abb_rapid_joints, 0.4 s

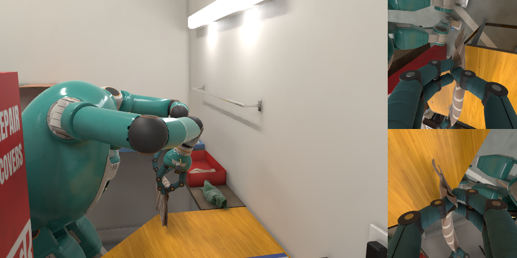R joints 93 67 -71 122 -71 81 66, 337 -133 857, -36 16 -92, -93 -14 34, 0, tips 0 -5 144, 12 7 146, -12 8 146. L joints 86 57 -62 129 -81 79 100, 303 58 858, -30 -26 -92, 92 17 -35, 0, tips 0 7 145, 12 -5 146, -12 -5 146. Torso joints 412. Base. Camera 421 -1309 1276, 1 98 -18, 100 -1 0
T_ROB_R: MoveAbsJ [93.2,67.4,-71.5,121.8,-70.9,80.8,66.3], vmax, fine, tool0;
T_ROB_R: g_MoveTo 0.0;
T_ROB_R: Set_thumb [0.0,-5.1,143.6];
T_ROB_R: Set_index [11.5,7.2,145.5];
T_ROB_R: Set_middle [-11.5,7.6,145.7];
T_ROB_L: MoveAbsJ [86.0,56.8,-61.6,128.6,-80.8,79.5,100.4], vmax, fine, tool0;
T_ROB_L: g_MoveTo 0.0;
T_ROB_L: Set_thumb [0.0,7.4,144.5];
T_ROB_L: Set_index [11.5,-5.1,145.6];
T_ROB_L: Set_middle [-11.5,-4.7,145.7];
Set_torso [411.7];
Set_base [0.0,0.0,0.0];

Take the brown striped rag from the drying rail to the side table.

T_ROB_R: MoveAbsJ [91.5,63.0,-73.1,113.3,-71.2,82.1,62.0], vmax, fine, tool0;
T_ROB_R: Set_thumb [0.0,4.0,139.5];
T_ROB_R: Set_index [11.5,-0.9,142.1];
T_ROB_R: Set_middle [-11.5,-0.9,142.2];
T_ROB_L: MoveAbsJ [82.9,56.0,-62.8,121.3,-80.4,79.1,92.5], vmax, fine, tool0;
T_ROB_L: Set_thumb [0.0,-3.9,138.7];
T_ROB_L: Set_index [11.5,2.9,141.5];
T_ROB_L: Set_middle [-11.5,3.9,141.6];
